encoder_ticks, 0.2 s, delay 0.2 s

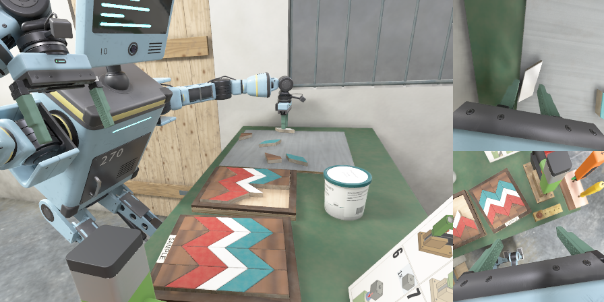R joints 163 66 -77 120 -70 115 -123, 399 -332 331, 33 -8 -94, -1 -100 8, 110. L joints 125 70 -89 48 89 -91 -19, 505 694 45, -1 0 -100, 4 -100 0, 38. Torso joints 265. Base. Camera 826 -625 444, -42 83 -36, 90 42 -7
3902,2797,1175,3412,1251,3359,652,110,3473,2842,1036,2599,3063,1016,1830,38,265,0,0,2048

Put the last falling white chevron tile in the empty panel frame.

3902,2797,1175,3412,1251,3359,652,110,3457,2837,1038,2593,3067,1029,1828,38,265,0,0,2048
